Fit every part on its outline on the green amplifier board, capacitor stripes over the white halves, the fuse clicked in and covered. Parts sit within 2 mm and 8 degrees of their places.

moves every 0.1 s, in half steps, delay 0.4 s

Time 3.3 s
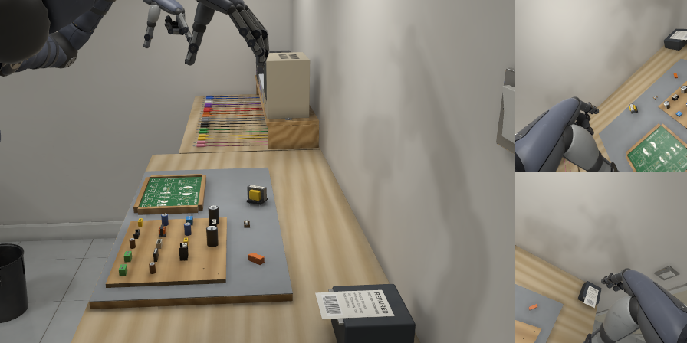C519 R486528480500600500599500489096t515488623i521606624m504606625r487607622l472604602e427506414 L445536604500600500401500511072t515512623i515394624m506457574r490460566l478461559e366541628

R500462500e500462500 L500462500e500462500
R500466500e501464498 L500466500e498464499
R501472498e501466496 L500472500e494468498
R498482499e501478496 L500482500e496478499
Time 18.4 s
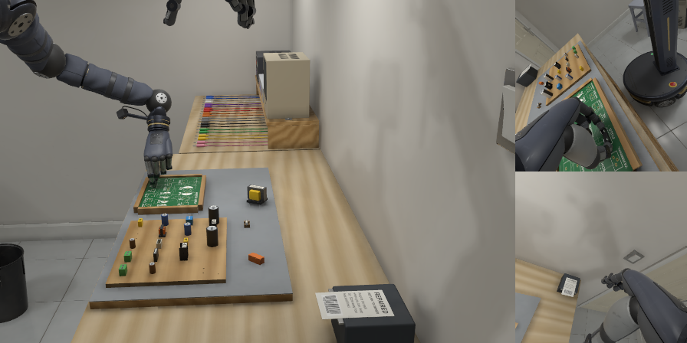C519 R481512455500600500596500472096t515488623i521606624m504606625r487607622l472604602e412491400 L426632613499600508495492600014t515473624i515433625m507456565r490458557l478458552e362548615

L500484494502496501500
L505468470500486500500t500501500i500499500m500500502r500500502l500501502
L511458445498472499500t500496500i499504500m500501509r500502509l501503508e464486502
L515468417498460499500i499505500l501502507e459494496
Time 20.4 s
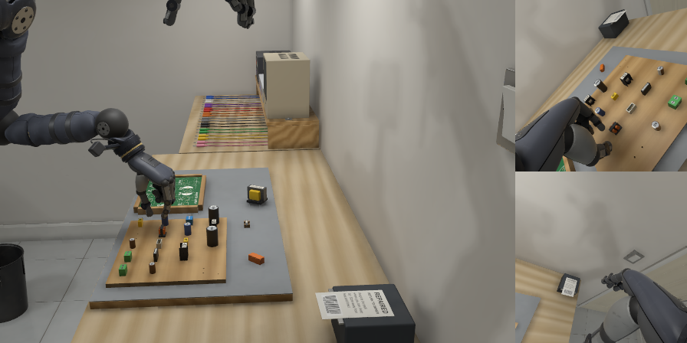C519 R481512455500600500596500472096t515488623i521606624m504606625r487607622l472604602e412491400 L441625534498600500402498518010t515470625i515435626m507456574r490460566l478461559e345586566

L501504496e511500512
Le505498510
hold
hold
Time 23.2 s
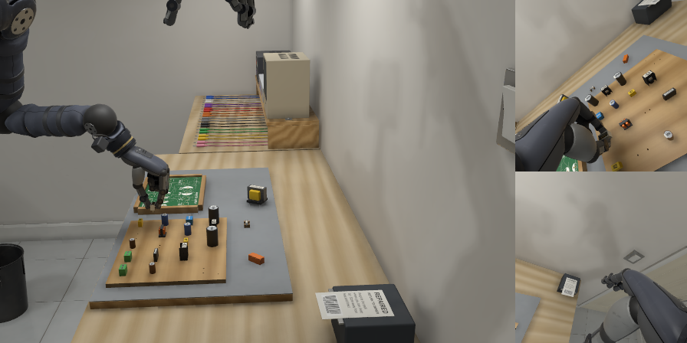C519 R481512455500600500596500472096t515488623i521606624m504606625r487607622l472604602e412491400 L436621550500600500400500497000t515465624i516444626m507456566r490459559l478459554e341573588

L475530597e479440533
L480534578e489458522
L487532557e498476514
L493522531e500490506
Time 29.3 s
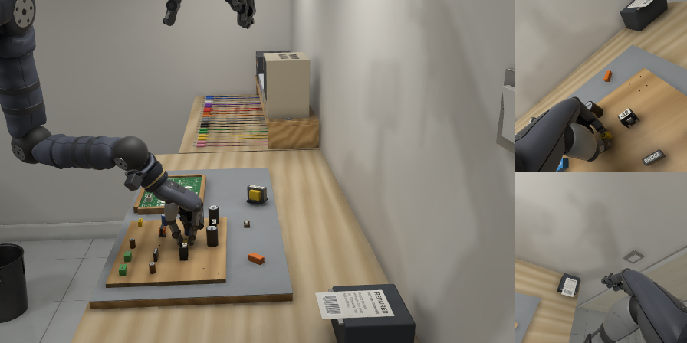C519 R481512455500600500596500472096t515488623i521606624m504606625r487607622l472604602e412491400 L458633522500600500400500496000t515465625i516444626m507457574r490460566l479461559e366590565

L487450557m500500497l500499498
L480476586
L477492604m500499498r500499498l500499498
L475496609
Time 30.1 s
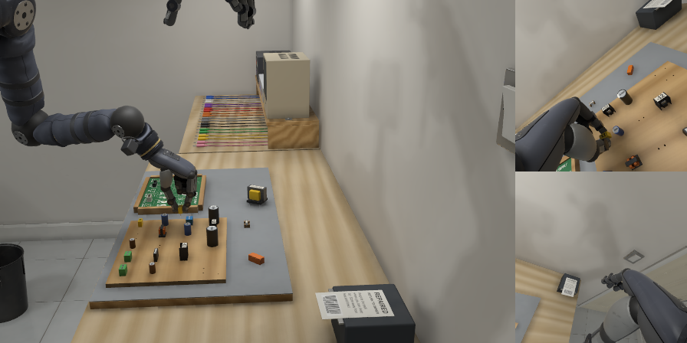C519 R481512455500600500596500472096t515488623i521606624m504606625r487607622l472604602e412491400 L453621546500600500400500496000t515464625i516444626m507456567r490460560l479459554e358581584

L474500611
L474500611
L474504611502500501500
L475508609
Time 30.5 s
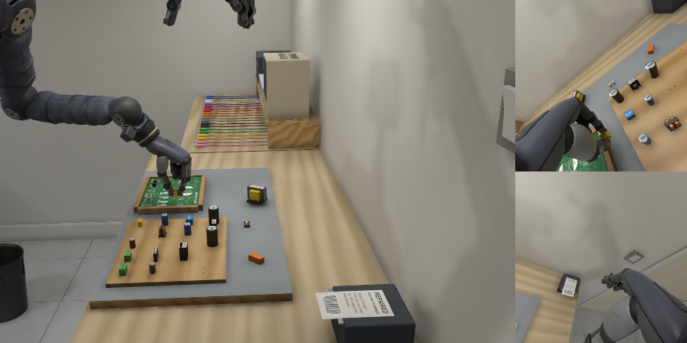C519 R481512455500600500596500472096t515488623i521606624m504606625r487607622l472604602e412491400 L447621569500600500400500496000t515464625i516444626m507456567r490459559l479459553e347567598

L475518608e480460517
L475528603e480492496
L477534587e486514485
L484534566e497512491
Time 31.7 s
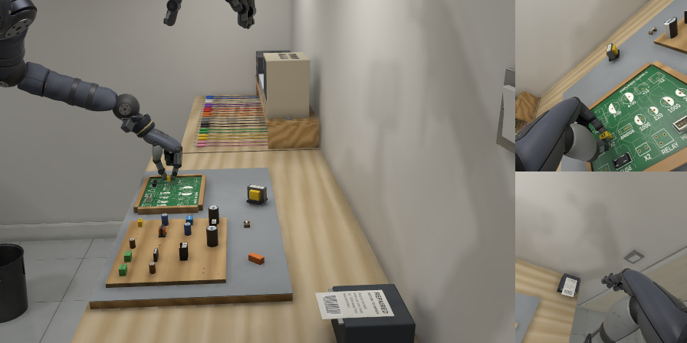C519 R481512455500600500596500472096t515488623i521606624m504606625r487607622l472604602e412491400 L436630615500600500400500496000t515464625i516444626m507456567r490459559l479459553e339552606

L500504500501492504500
L500504500501492504500
L500504500
L500506500
L500508500
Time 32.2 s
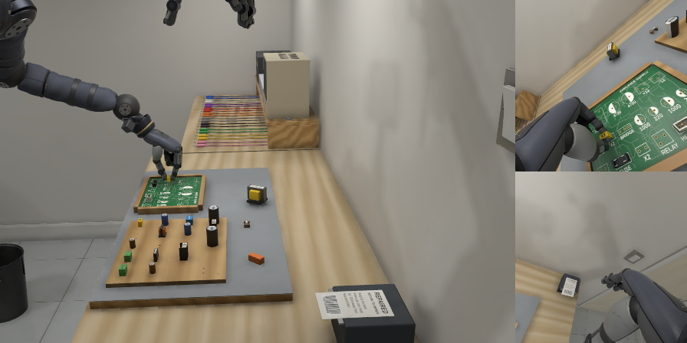C519 R481512455500600500596500472096t515488623i521606624m504606625r487607622l472604602e412491400 L436631615498600500400498493000t515464625i516444626m507456567r490459559l479459553e339553606

hold
hold
hold
L500504500t500497499i500503499
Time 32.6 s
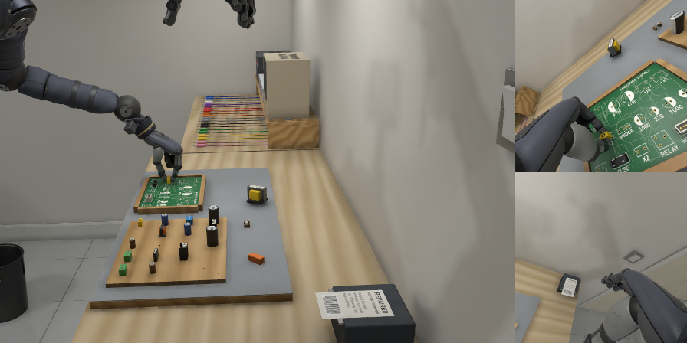C519 R481512455500600500596500472096t515488623i521606624m504606625r487607622l472604602e412491400 L436632615497600500400497492000t515464625i516444626m507456567r490459559l479459553e339555605

L502506501502500501500t500499500i500501500
L502504501t500501500i500498500
L500502500501500502500t500503500i500497500
Lt500504500i499495500
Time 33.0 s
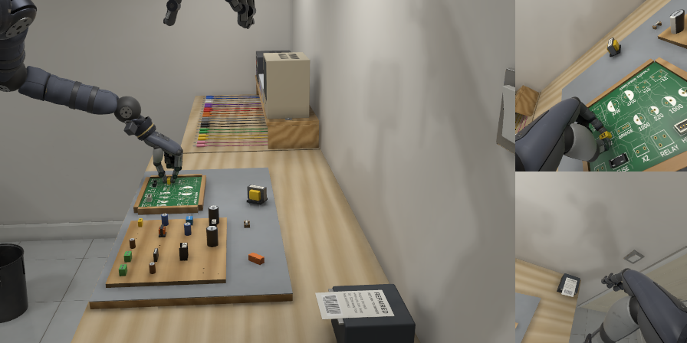C519 R481512455500600500596500472096t515488623i521606624m504606625r487607622l472604602e412491400 L436632615497600500400497492000t515465625i516444626m507456567r490459559l479459553e340555605

Lt500504500i499493500m500500502r500500502l500500501
L499498498t500501500i499493500r500500503
L498490493i499493500m499499503r500500504l500500502
L497478470t500499500i499498500m500500502r500499503
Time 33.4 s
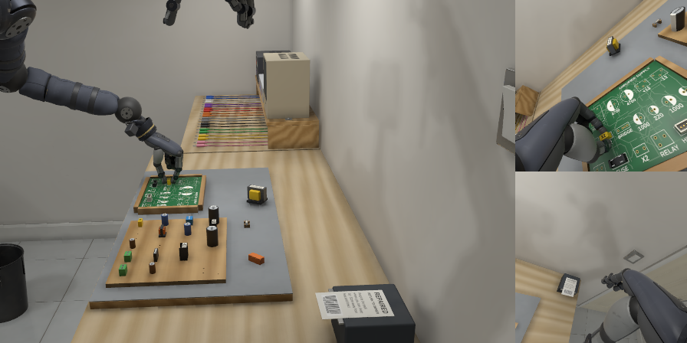C519 R481512455500600500596500472096t515488623i521606624m504606625r487607622l472604602e412491400 L436633615496600501400497491004t515468625i516443625m507456567r490459559l479459553e340555605

L494472444501502498500t500501500i500499500m500500502r500500502l500500502
L488478417m500500502r500500502
L485488397499502498500m500500502l500500502
L488496390r500500502
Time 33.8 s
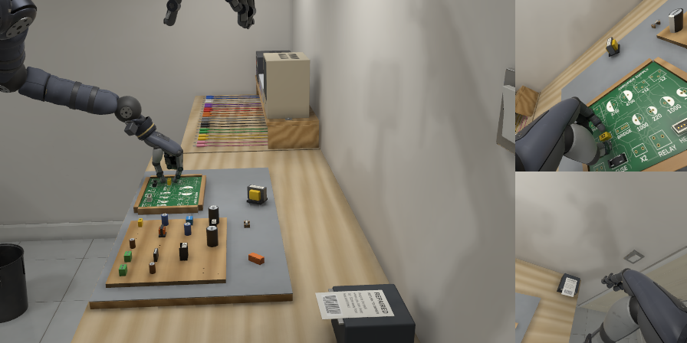C519 R481512455500600500596500472096t515488623i521606624m504606625r487607622l472604602e412491400 L436631613496600501400496492008t515469625i515436625m506455570r490459563l478459555e339555604

L488500390498502499500m500500502
L486500389r500501501
L485500391498504499500m500501501l501501501
L485500391499504498500m500501501
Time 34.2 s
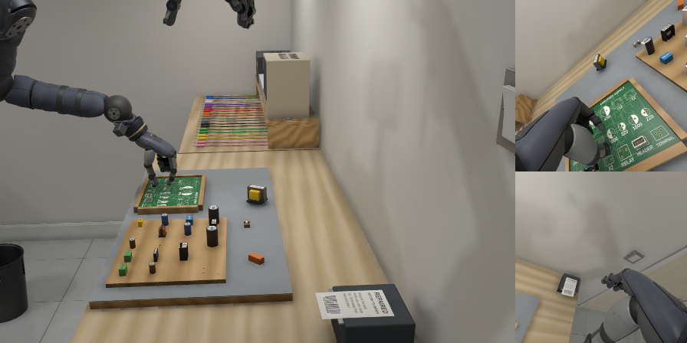C519 R481512455500600500596500472096t515488623i521606624m504606625r487607622l472604602e412491400 L433627592498600501400498493010t515470625i515436625m507455572r490459565l478459558e332562594

L487500393
L488500404l500501501e493522454
L489500419500502500500e502508486
L492500445e504502501
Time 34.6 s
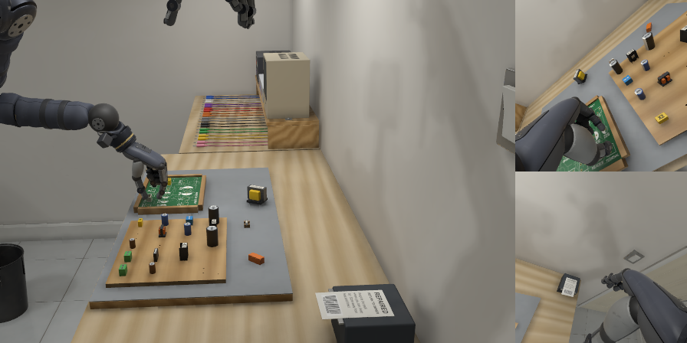C519 R481512455500600500596500472096t515488623i521606624m504606625r487607622l472604602e412491400 L431627568499600501400499495009t515470625i515436625m507456574r490460566l478460559e328571580

L497500470498502499500e505500506
L500502487e503500505
L499502496e501500502
hold
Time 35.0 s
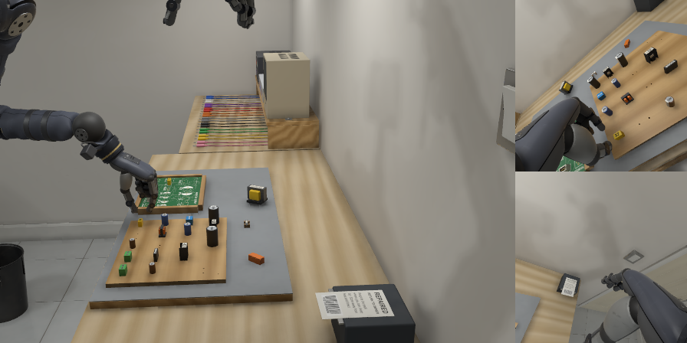C519 R481512455500600500596500472096t515488623i521606624m504606625r487607622l472604602e412491400 L428627551500600501400500496009t515470625i515436625m507456574r490460566l478461559e327574574

hold
hold
hold
L500506500500498500500
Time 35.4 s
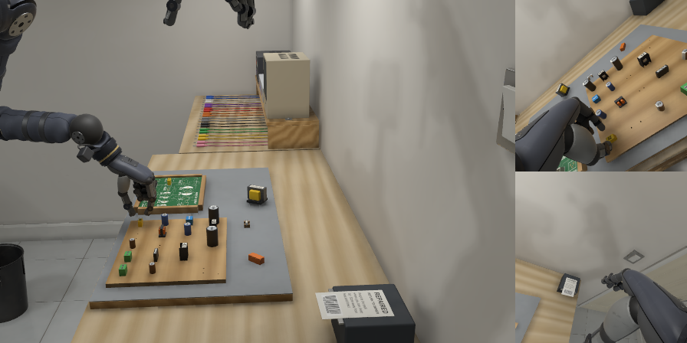C519 R481512455500600500596500472096t515488623i521606624m504606625r487607622l472604602e412491400 L428628549500600500400500496009t515470625i515436625m507456574r490460566l478461559e328574574

L500514500
L500522500500498500500
L500526500t500495500i500504500
L498520499t500494500e501500502
L498512499t500494500i500505500e505498512
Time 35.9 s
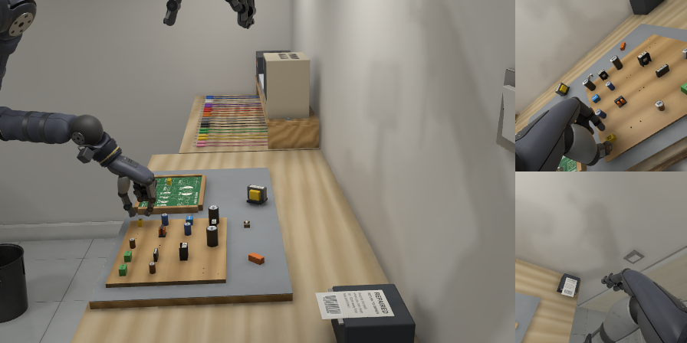C519 R481512455500600500596500472096t515488623i521606624m504606625r487607622l472604602e412491400 L428629549500600500400500495009t515470625i515436625m507456574r490460566l478461559e328574573

L499506502t500494499i500505500e503498509
Lt500494499i500505500e501498502
L500500500t500499500i500502500
Lt501496498i501505498m500500499r500500499l501500499
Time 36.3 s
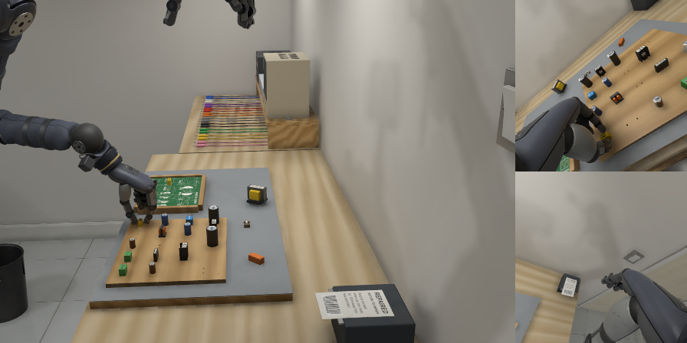C519 R481512455500600500596500472096t515488623i521606624m504606625r487607622l472604602e412491400 L428633549500600500400500495002t515465625i516440625m507456574r490460566l478461559e328575574

L500492500t501494498i501506498m500500497r500500497l501500497
L499480502t501493498i501506498
L501464511m500500497r500500497l501500497
L499454525i501506498m500500497r500500497
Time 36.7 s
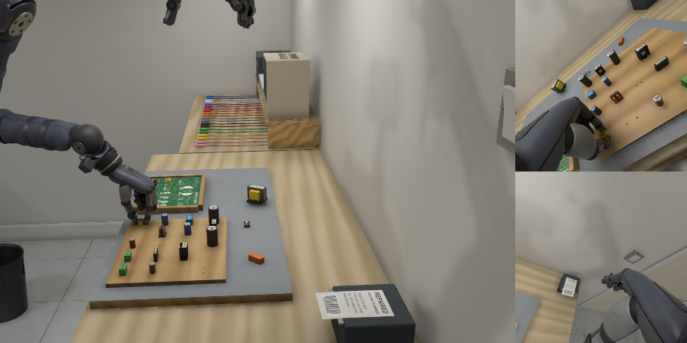C519 R481512455500600500596500472096t515488623i521606624m504606625r487607622l472604602e412491400 L428634549500600500400500495000t515463625i516442626m507456574r490460566l478461559e328574574

L498464556m500500497l500499498
L497480585
L498492604m500500497r500499498l500499499
L498498610
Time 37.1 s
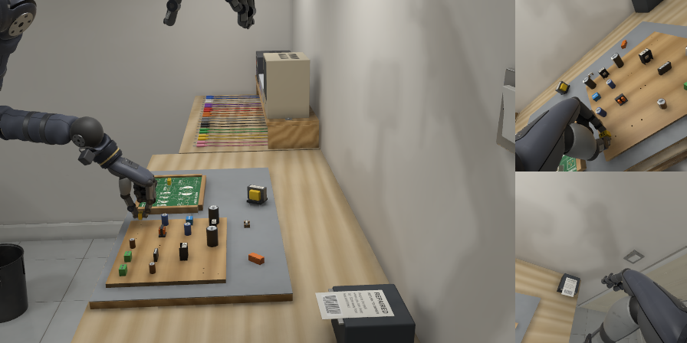C519 R481512455500600500596500472096t515488623i521606624m504606625r487607622l472604602e412491400 L428627552500600500400500495000t515462624i516442626m507456570r490460562l479461556e328572577

L497502612500502500500
L498506610
L497512606e507454540
L497518597e502482513
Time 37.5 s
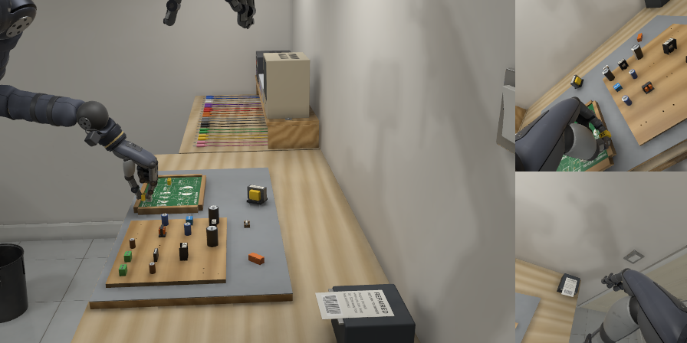C519 R481512455500600500596500472096t515488623i521606624m504606625r487607622l472604602e412491400 L427624573500600500400500495000t515462624i516443625m507456567r490459560l479460554e327560592

L497522579e501498502
L498522556e504506499
L499516531e502512494
L500508513e499512491
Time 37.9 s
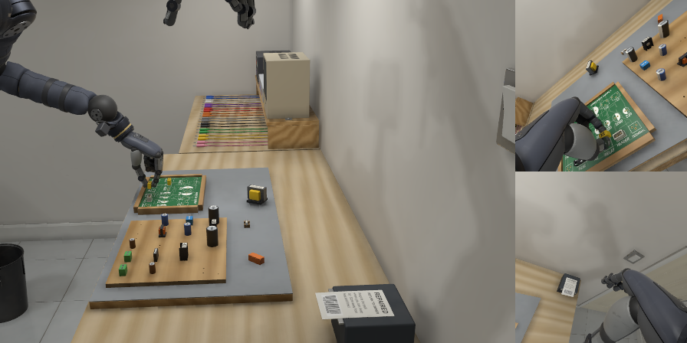C519 R481512455500600500596500472096t515488623i521606624m504606625r487607622l472604602e412491400 L427627595500600500400500496000t515462624i516443625m507456566r490459560l479460554e328550602

Le498508493
hold
hold
L496502499500496494500
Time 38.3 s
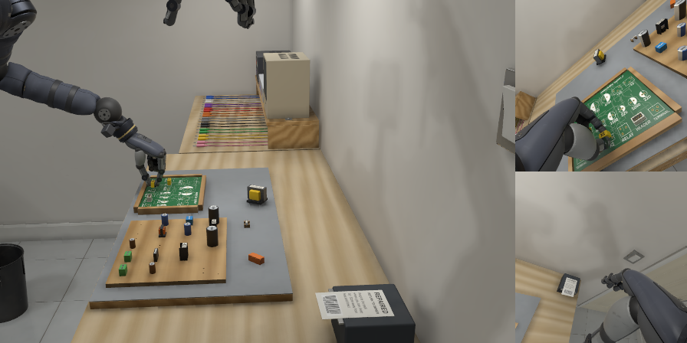C519 R481512455500600500596500472096t515488623i521606624m504606625r487607622l472604602e412491400 L427630604500600500400500496000t515462624i516443625m507456566r490459560l479460554e329551601

L494504500501494490500
L496506501500494494500
L498506499
L500508500
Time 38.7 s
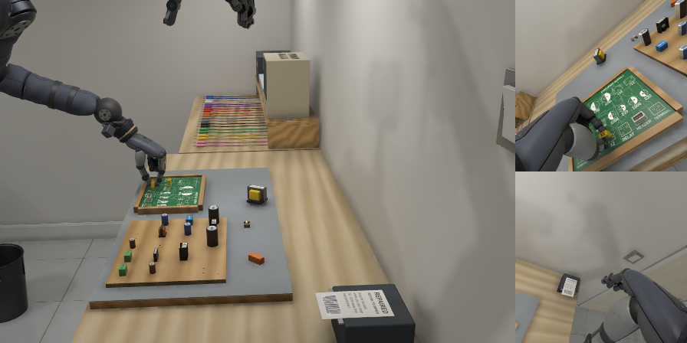C519 R481512455500600500596500472096t515488623i521606624m504606625r487607622l472604602e412491400 L427630604501600500400501495000t515462624i516443625m507456566r490459560l479460554e328552600

L500508500
hold
hold
hold
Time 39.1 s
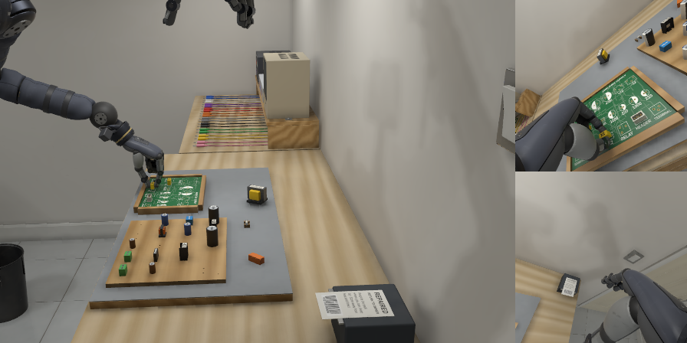C519 R481512455500600500596500472096t515488623i521606624m504606625r487607622l472604602e412491400 L426632604504600500400504492000t515462624i516443625m507456566r490459560l479460554e327554597

L500504500t500497499i500503499
L502506501502502499500t501500500i500501500
L502504501t500502500i500499500
L500504500500500500500t500502500i500497500
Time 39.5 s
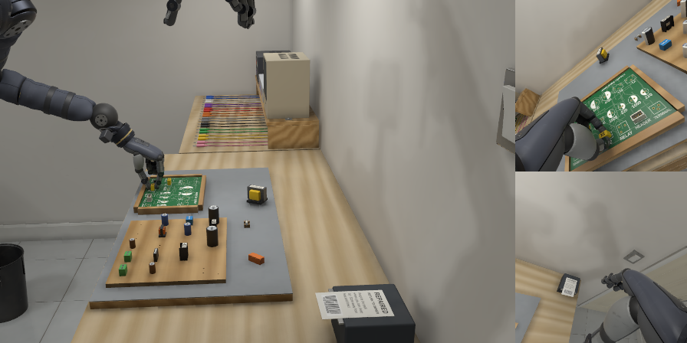C519 R481512455500600500596500472096t515488623i521606624m504606625r487607622l472604602e412491400 L426632604504600500400504492000t515462624i516443625m507456566r490459560l479460554e327554597

Lt500504500i500496500
L500502500
L499494498i500499500
L499484491t500504501
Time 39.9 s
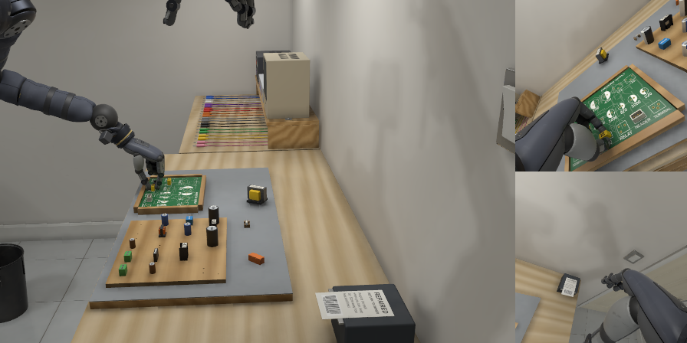C519 R481512455500600500596500472096t515488623i521606624m504606625r487607622l472604602e412491400 L426633604505600501400505493000t515464624i516441626m507456566r490459560l479460554e327554597

L501468471m500500502r500500502l500500502
L502456444t500504500i499497500r500500504l500501503
L503464415t500504500i499496500m500500502r500500504l500501504
L502482396499502502500m500500502
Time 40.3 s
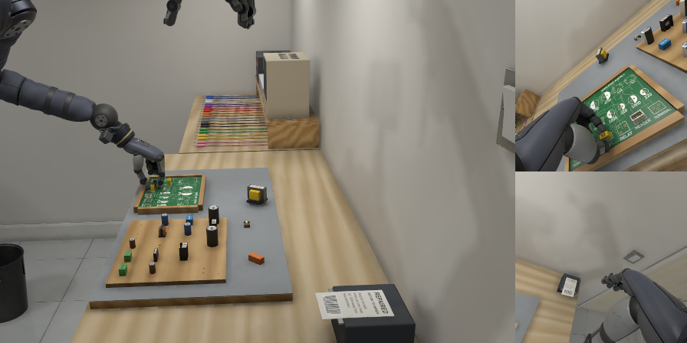C519 R481512455500600500596500472096t515488623i521606624m504606625r487607622l472604602e412491400 L426631603504600501400504493005t515467625i516438626m507456566r490459560l479460554e326554597

L504494390m499500502r500500502
L504498390m499500502r500500502l501500501
L505500389499502502500m500500502l501500501e504546439
L505500389m500500502e512532466
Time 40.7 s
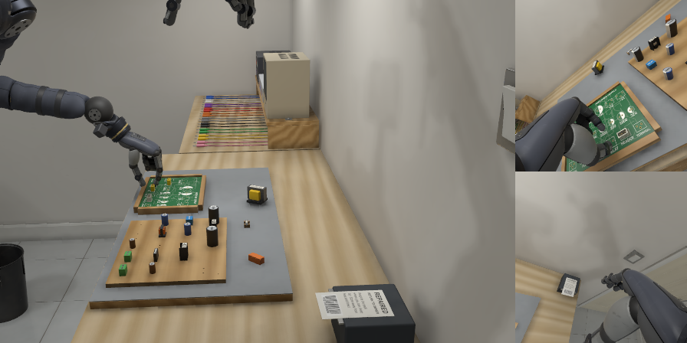C519 R481512455500600500596500472096t515488623i521606624m504606625r487607622l472604602e412491400 L427625586504600500400504493011t515471625i515435626m507456569r490460564l478461558e323561587

L505500389m500500502l500500501e521524487
L502500390499500502500m500500502e528524496
L502500390499502502500m500500502e534530485
L504500390499502502500m500500502e539534481
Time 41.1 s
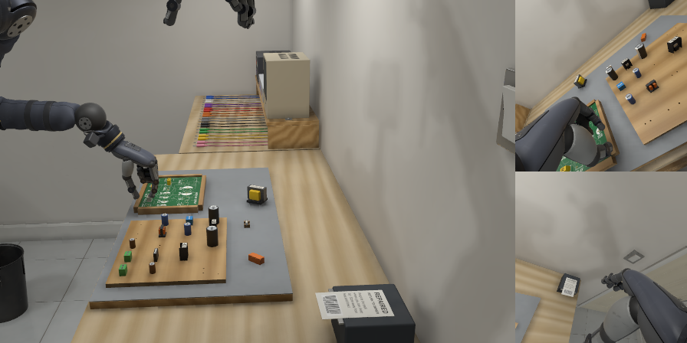C519 R481512455500600500596500472096t515488623i521606624m504606625r487607622l472604602e412491400 L428624559503600500400503494012t515472625i515434626m506456572r490460566l479461559e323570575

L505500389e551536484
L504500390499502502500e559538485
L502500390e561540473
L502502390e568540469
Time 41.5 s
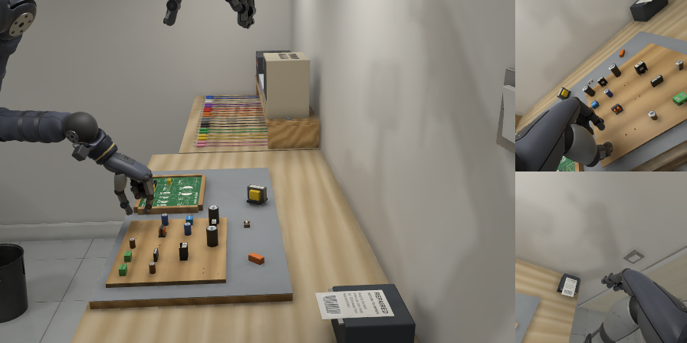C519 R481512455500600500596500472096t515488623i521606624m504606625r487607622l472604602e412491400 L429624538502600500400502495012t515472625i515434626m506457574r490459566l479461560e330577571

L504506392499502502500e578536470
L504510397e584532471
L502512413e570524471
L501510435e552516474
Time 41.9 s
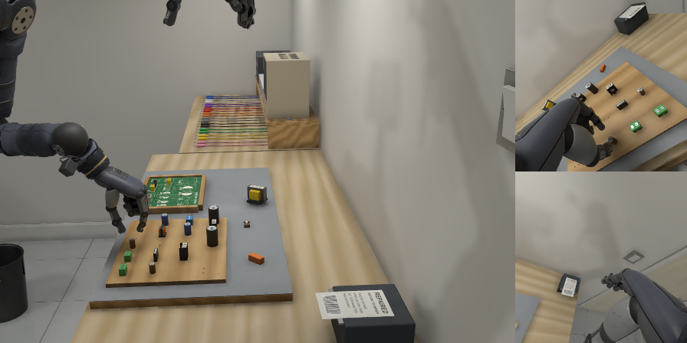C519 R481512455500600500596500472096t515488623i521606624m504606625r487607622l472604602e412491400 L430624514501600500400501495012t515472625i515434626m506457574r490459566l479461560e343585566

L499508462e538508486
L500504481e525504499
hold
L500500500499500502500
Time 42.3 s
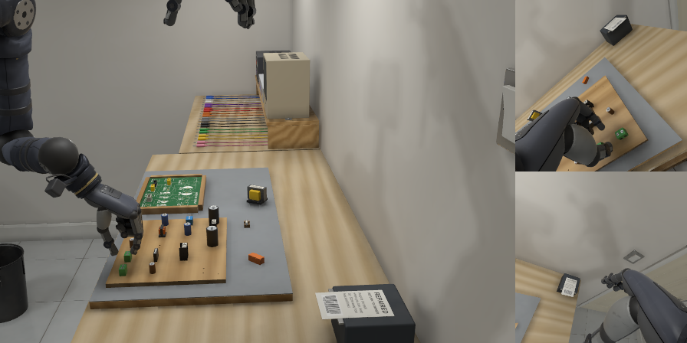C519 R481512455500600500596500472096t515488623i521606624m504606625r487607622l472604602e412491400 L430627496501600501400501496012t515472625i515434626m506457574r490459566l479461560e358591560

hold
hold
L500506500
L500514500
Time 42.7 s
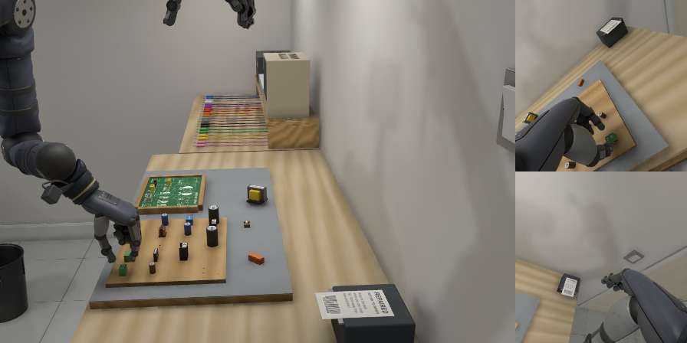C519 R481512455500600500596500472096t515488623i521606624m504606625r487607622l472604602e412491400 L430627493500600500400500496012t515472625i515434626m506457574r490460566l479461560e362591560

L500524500
L500526500t500495500i500505500
L500520500t500494500i501506500
L500512500t500494500i501506500
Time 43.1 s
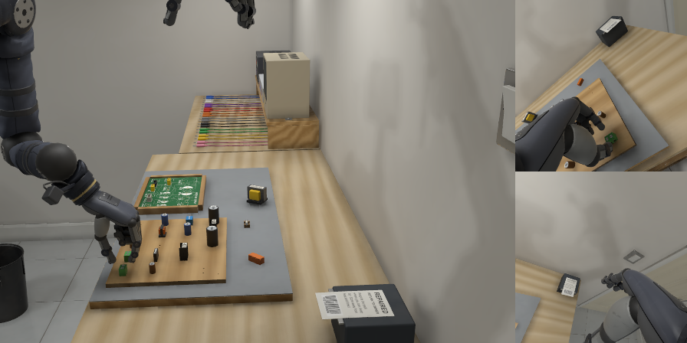C519 R481512455500600500596500472096t515488623i521606624m504606625r487607622l472604602e412491400 L430629493500600500400500496012t515472625i515434626m506457574r490460566l479461560e361591560

L500506500t500494500i501506500
Lt500494500i500506500
Lt500496498i500504498m500500499
L500500500t501494497i501507497m500500497r500500497l500500497
